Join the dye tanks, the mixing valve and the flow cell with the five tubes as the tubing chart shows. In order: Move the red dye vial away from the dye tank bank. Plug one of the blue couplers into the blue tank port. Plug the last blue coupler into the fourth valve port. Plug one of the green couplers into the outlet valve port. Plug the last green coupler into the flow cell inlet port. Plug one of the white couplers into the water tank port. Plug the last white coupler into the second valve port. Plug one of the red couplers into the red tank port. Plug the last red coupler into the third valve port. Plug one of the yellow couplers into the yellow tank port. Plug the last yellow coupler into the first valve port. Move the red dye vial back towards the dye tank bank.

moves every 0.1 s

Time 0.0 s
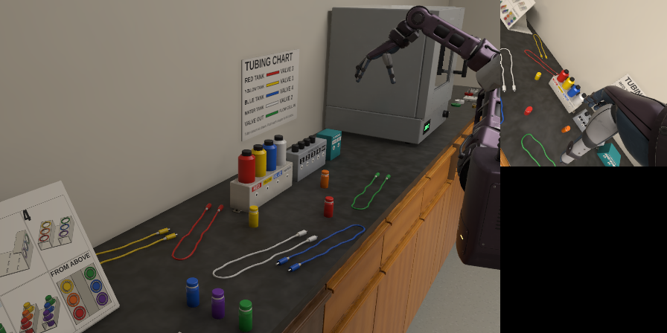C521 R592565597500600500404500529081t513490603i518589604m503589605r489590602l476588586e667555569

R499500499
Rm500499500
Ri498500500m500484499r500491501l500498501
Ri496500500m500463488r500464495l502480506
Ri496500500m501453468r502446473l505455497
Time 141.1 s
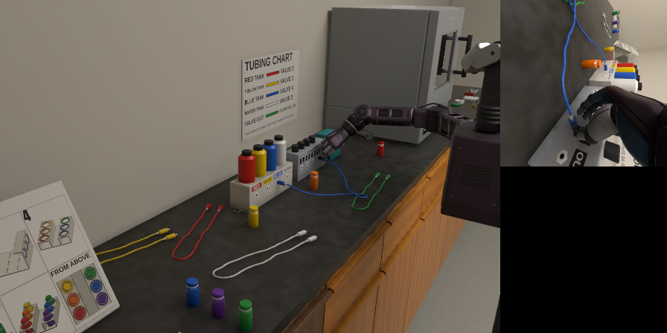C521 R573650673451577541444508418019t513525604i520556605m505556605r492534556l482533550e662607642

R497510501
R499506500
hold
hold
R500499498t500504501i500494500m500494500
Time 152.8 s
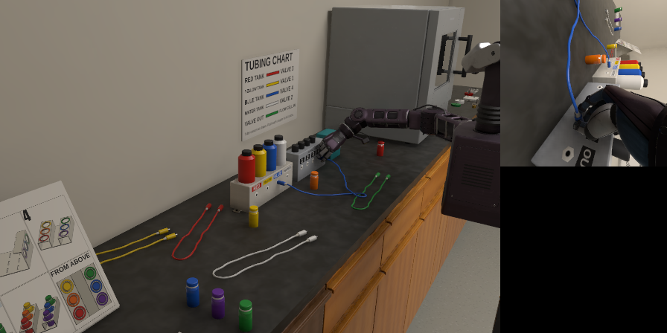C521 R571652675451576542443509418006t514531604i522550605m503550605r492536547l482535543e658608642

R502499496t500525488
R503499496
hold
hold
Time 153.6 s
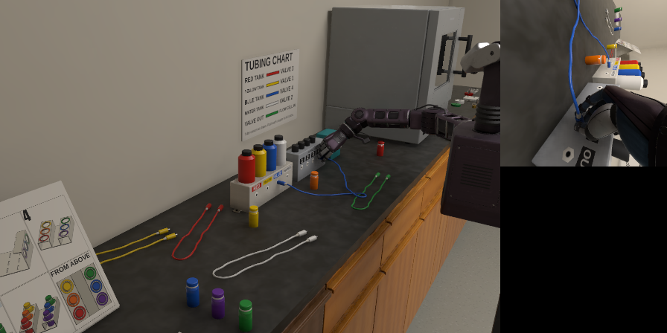C521 R571652675451576542443509418007t512531604i522550605m503550606r492536547l482535543e659608642

Rt500496500i501504500m499505500
Rt500490500i500509500m500511500r500500501l500500501
R500498499t500488500i499510500m501511500r500497503l501498502
R502493497t500491501i498507500m502506500r500498505l500498504
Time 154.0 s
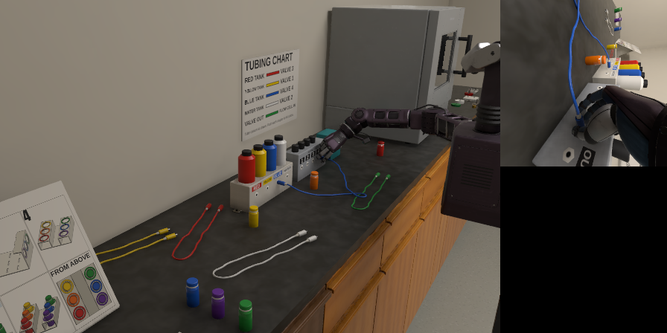C521 R571652675451577542443509418025t513522604i522559606m502560606r492535548l482534544e659608642

R503488496t500496500i498502500m502501499r500499503l500499503
R505484495r500500502l500500502
R505483496m501499500r500501503l500501503
R504483496m501500500
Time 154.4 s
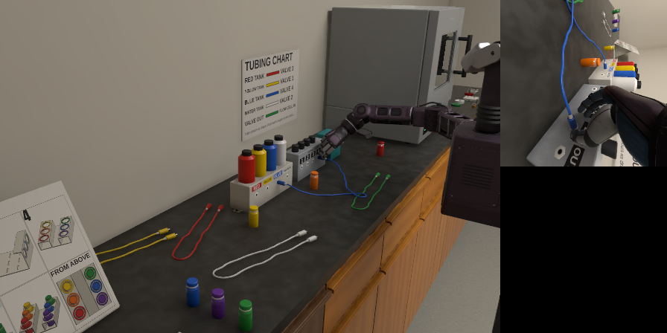C521 R573647674451577542443509418030t512518604i520561606m505561605r492534552l482533547e662605642

R504486496r500501503l500500502
R502491497r500500502l501499502
hold
hold
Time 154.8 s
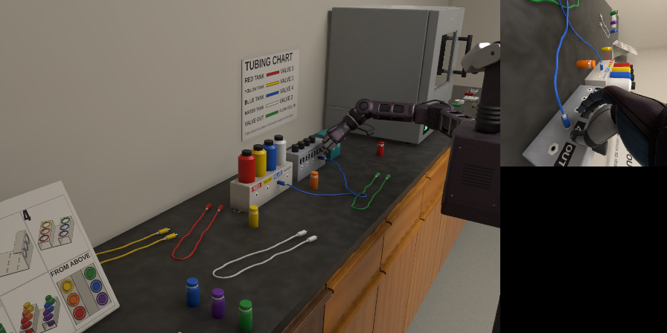C521 R574644673451576542443509418030t512518604i520561606m505561605r492534555l482533550e663604642

hold
R500499498t500499500i500502500m500499500
Rt500493501i499509501m499493497
Rt500483501i496519501m499481482
Rt500476500i496523499m500477465
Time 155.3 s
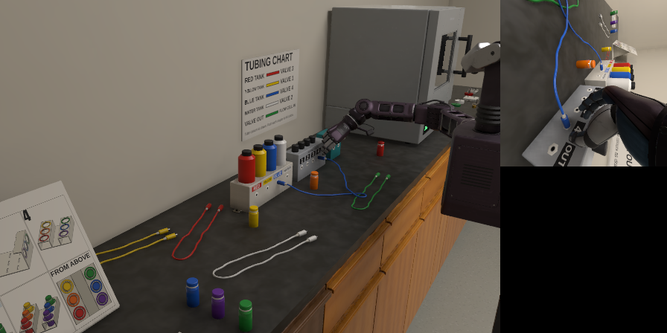C521 R573644673451577542443509418037t512512605i519570607m505552600r492534555l482533550e663604642

Rt500478498i495519497m501484465
Ri496511497
Rm500500490
Rm500500496
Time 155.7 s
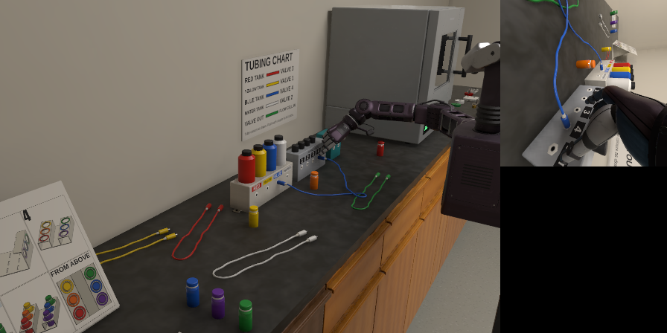C521 R574644673451577542443509418060t512490603i513589604m505536565r492534555l482533550e663604642

Rm500500497
Rt500501501i499498501
R502499497500502500500t500516501i499483501
R505499494499507500500i500488501
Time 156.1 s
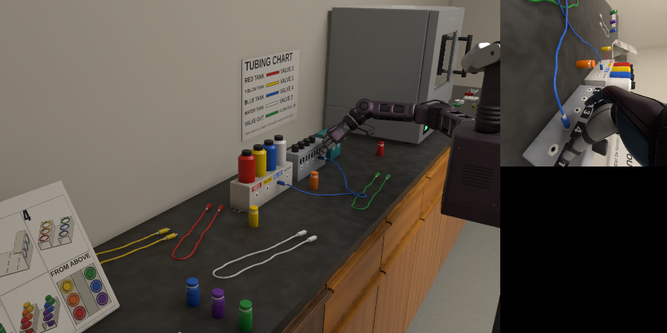C521 R574644673452577543442509419049t512496604i512579606m505536562r492534555l482533550e664604642

R509498492499512500500t500511500i500487500
R512498490499516499500t501505500i501489500
R512498490499515499500t501512499i500487501
R510498491498513500500t500501498i500488500
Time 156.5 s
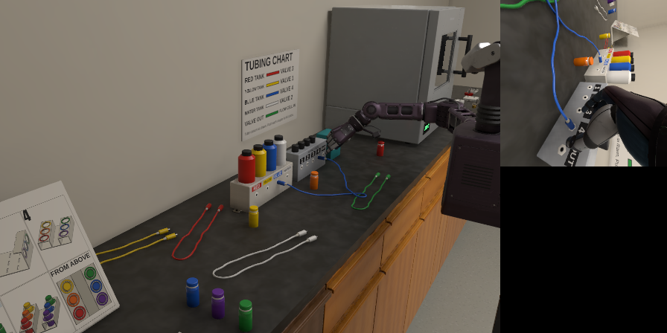C521 R578643670461578549429508430032t513507605i513567606m505536562r492534555l482533550e671602642

R506498494499508500500t500507499i500495500
Rt500509500i500494500
R500499498500501500500t500510500i500496500
Rt500502500i500494499e500496499
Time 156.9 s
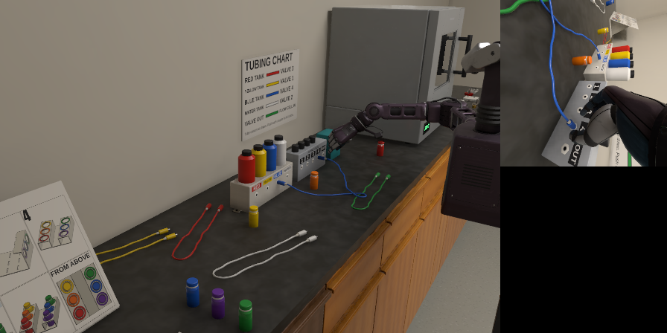C521 R579643669465578551424507436017t513518605i513558606m505536562r492534555l482533550e673601642

Rt501512497i502485496m500500498r500500498l500500498
Rt500505499i500495499m500501500r499500500l500500499
Rt501514497i501489497m500500498r500500498l500500498
Rt499497501i498508502m500500501r500500501l500500501 B500502498
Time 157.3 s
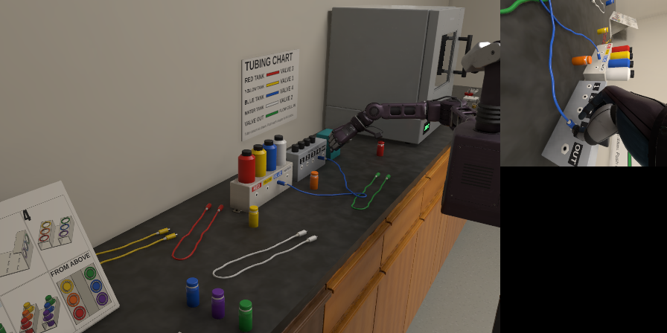C521 R579643669465578551424507436002t513527603i514548603m505537561r492534554l482533549e673600642

Ri499508502m500500501 B499510488
B497525471
B496541453
B496551442
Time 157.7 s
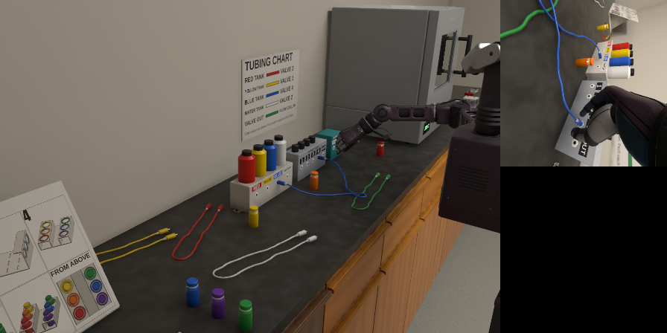C521 R589643666470578554418507444013t512521604i513557606m505537562r492534555l482533550e678600632

B496554439
B496550443
B496539454
B498523473
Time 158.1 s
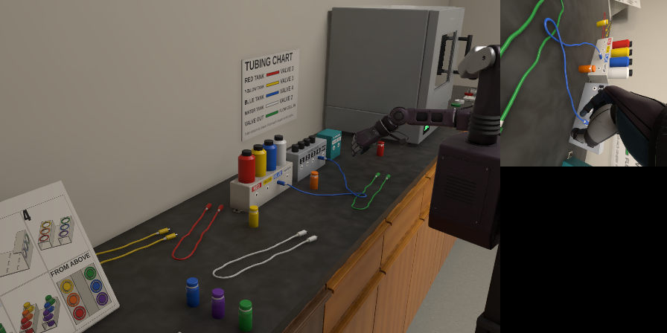C521 R600642657478578559410508457014t512521604i513557606m505537562r492534555l482533550e685600609

hold
hold
hold
hold
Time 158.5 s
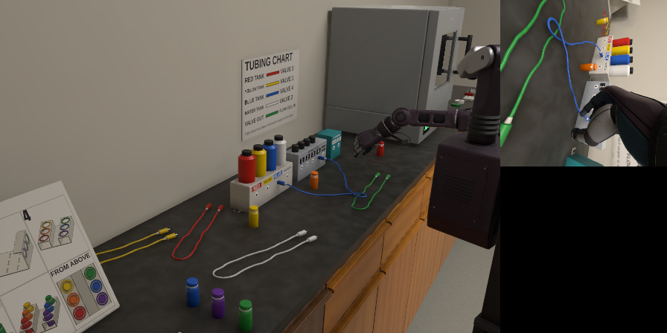C521 R602643658479578558410507457014t512521604i513557606m505537562r492534555l482533550e685600607

R498498496
hold
hold
hold
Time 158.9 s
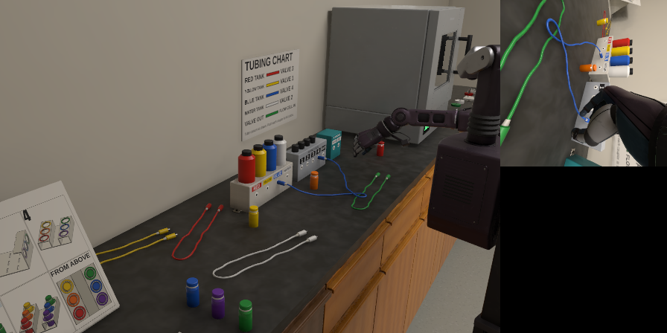C521 R601643657479578559410507457014t512521604i513557606m505537562r492534555l482533550e685600607

R503498500500504500500
R507496500499509500500
R511493501499514501500
R514492502498517501500
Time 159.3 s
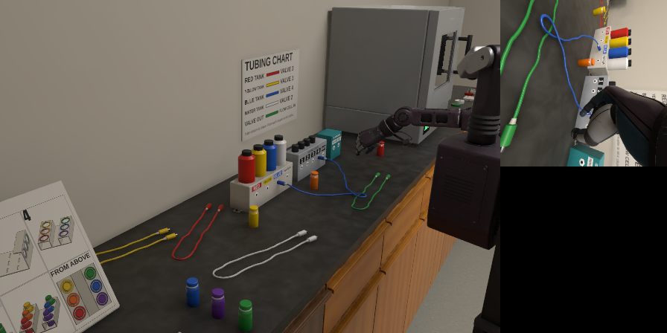C521 R604642658486579560405506469014t512521604i513557606m505537562r492534555l482533550e687599606

R516492503498519501500
R516493503498520501500
R514496502498520501500
R513500501498520501500
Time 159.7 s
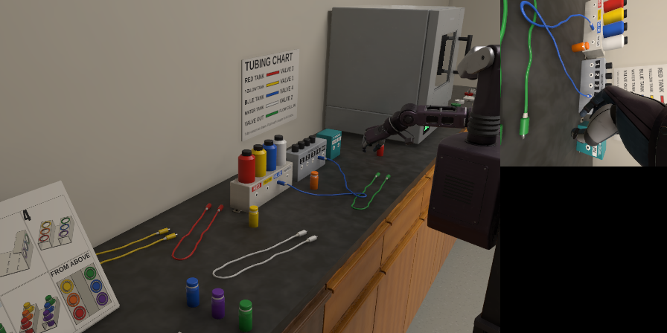C521 R611640659501581559400504495014t512521604i513557606m505537562r492534555l482533550e691598604

R511505500498520501500
R510509499499520501500
R508512498499520501500
R507514498499520502500
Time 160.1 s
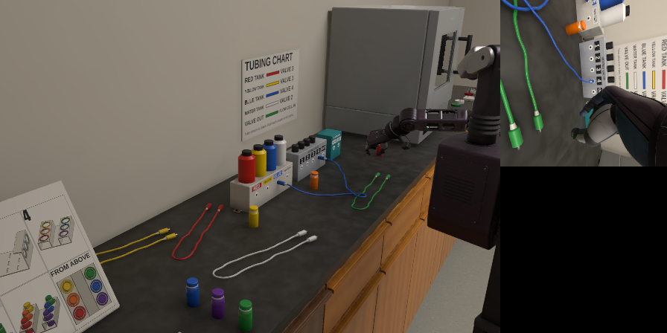C521 R616644659515582556402503522014t512521604i513557606m505537562r492534555l482533550e692599604

R506516497498520502500
R506516498499520502500
R506515497499519502500e494503503
R505514498499518502500e493502504
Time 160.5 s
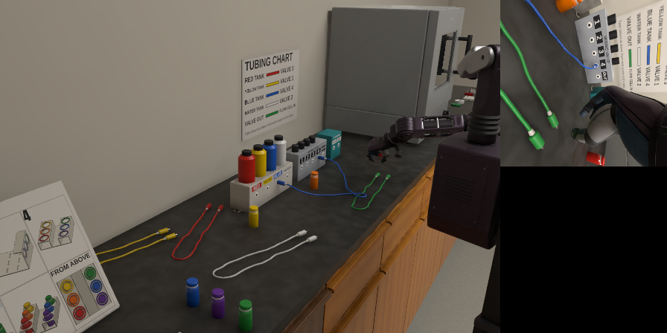C521 R619650659526583549412501547014t512521604i513557606m505537562r492534555l482533550e690601605

R504512498500515501500e494501503
R503509498500511501500
R502504498
R501501498500502500500
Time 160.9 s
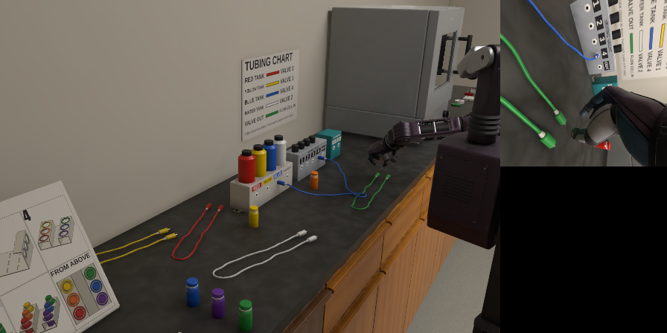C521 R620653658531584545418499558014t512521604i513557606m505537562r492534555l482533550e688602606

hold
hold
hold
R497507496499497500500
R495515494499494500500
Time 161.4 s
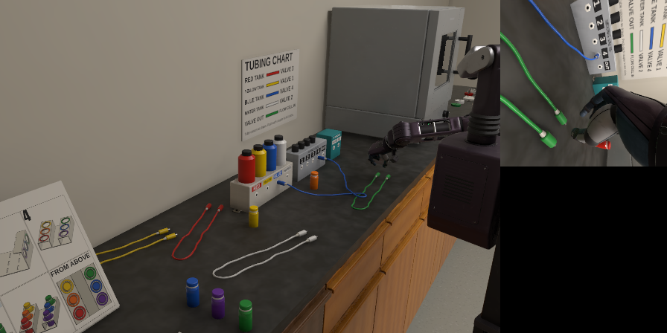C521 R620654658531584545418500557014t512521604i513557606m505537562r492534555l482533550e688602606

R495520494499494500500
R496520496500496500500
R498518497
R499514498
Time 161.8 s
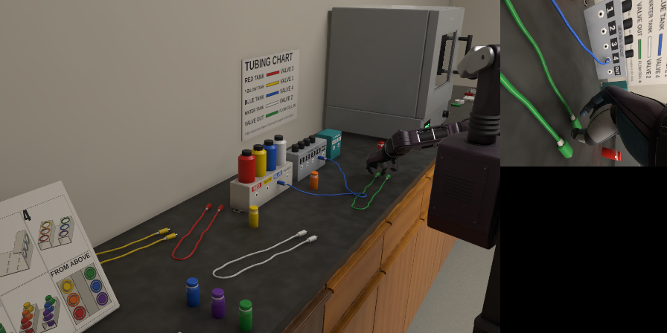C521 R618662657528584546415500552014t512521604i513557606m505537562r492534555l482533550e687605606

R500508499
hold
R500502499
Rt501500500
hold
Rt501505500i501495500
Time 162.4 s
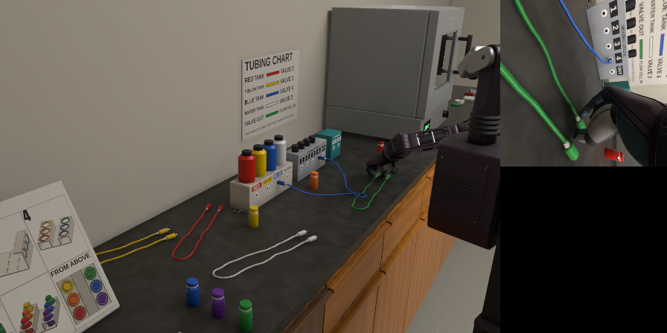C521 R618663656528584546415500552013t512521604i512557605m505537562r492534555l482533550e687605606

hold
Ri501494500
R500504499t500504500i501493499
R501503499t500504500i501492499
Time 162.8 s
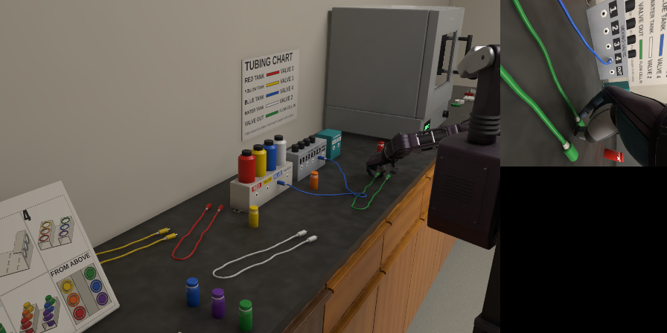C521 R618663656528584547415500552008t512525604i512555606m505537562r492534555l482533550e687605606

R501501499i501492499
R501496499t500504500
R501488499t500504500i501492499
R501480499500497499500t501504499i501495499
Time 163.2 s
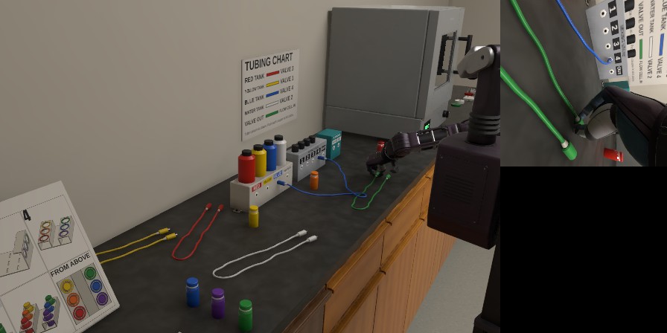C521 R618662657528584546415500552004t512528605i513550606m505537562r492534555l482533550e688605606

R501477497499491499500t502510497i502491497m500500498r500500498l500500498
R502480497498486499500m500500497
R502485497498483498500t501507497i501493497r500500497l501500498
R503490497498482498500t500507498m500500497l501500498
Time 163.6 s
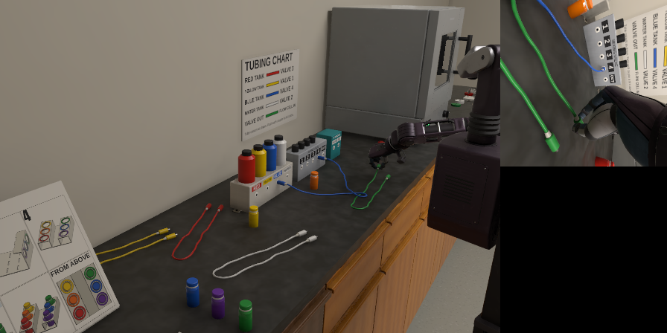C521 R619654656522585548407503538002t513529605i514550606m505537560r492534553l482533548e692602604

R502492497498481498500r500500498
R502493497498481498500m500500497r500500498l500500498
R503492497498481498500i501494498r500500498
R504493497498481497500t500509497i501492498m500500497r500500498l500500498
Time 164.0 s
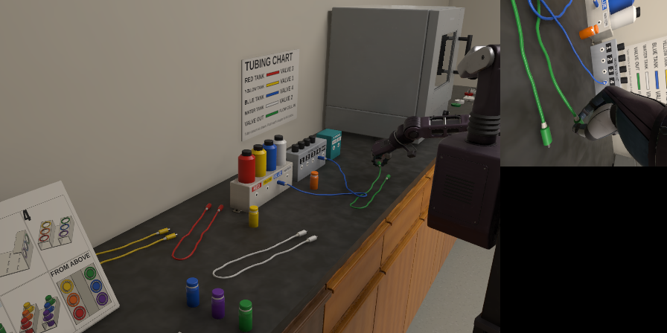C521 R619652655512586550401506513003t513528605i513550605m506537557r492534551l482533546e696601602

R504493498499481497500t500507497i501493498l500501499
R506495500499481497500t500507498r499501499
R508497502499481497500t500506498
R511499505499480497500l500501499
